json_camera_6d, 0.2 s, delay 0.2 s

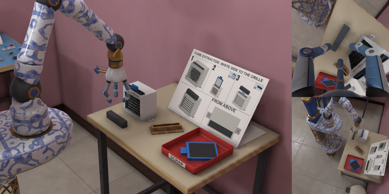R -125 3 1775, -1 89 46, 78 -28 55, 53, tips 0 -35 146, 30 17 147, -29 17 146. Base. Camera 1736, 0 -88 -47
{"arm": {"position": [-0.125, 0.003, 1.775], "rotation": [-0.623, -0.365, 0.692, 0.782, -0.285, 0.554], "gripper": 0.053, "thumb": [0.000, -0.035, 0.146], "index": [0.030, 0.017, 0.147], "middle": [-0.029, 0.017, 0.146]}, "base": [0.000, 0.000, 0.000]}

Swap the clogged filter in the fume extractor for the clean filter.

{"arm": {"position": [-0.125, 0.053, 1.801], "rotation": [-0.623, -0.369, 0.690, 0.783, -0.291, 0.550], "gripper": 0.053, "thumb": [0.000, -0.035, 0.146], "index": [0.030, 0.017, 0.146], "middle": [-0.030, 0.017, 0.146]}, "base": [0.000, 0.000, 0.000]}
